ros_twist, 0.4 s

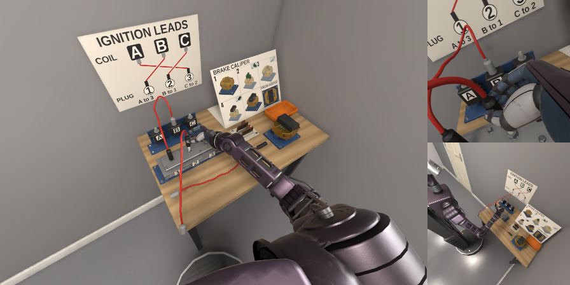R 565 -113 149, 29 85 -44, 94 -34 -6, 13, tips 12 25 104, 20 50 106, 5 51 104, -9 36 47, -18 35 43. Base. Head -23 51. Camera 120 -32 675, 57 -25 -78, -40 -92 0

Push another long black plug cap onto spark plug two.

twist: {linear: {x: -0.001, y: -0.001, z: -0.007}, angular: {x: 0.00, y: 0.00, z: 0.00}}
gripper: {position: 0.000}
thumb: {thumb_x: 0.000, thumb_y: 0.023, thumb_z: -0.011}
index: {index_x: -0.003, index_y: -0.013, index_z: -0.007}
middle: {middle_x: 0.000, middle_y: -0.011, middle_z: -0.005}
ring: {ring_x: 0.000, ring_y: 0.000, ring_z: 0.000}
little: {little_x: 0.000, little_y: 0.000, little_z: 0.000}
cmd_vel: {linear: {x: 0.000, y: 0.000}, angular: {z: 0.000}}
head: {pan: 0.00, tilt: 0.00}
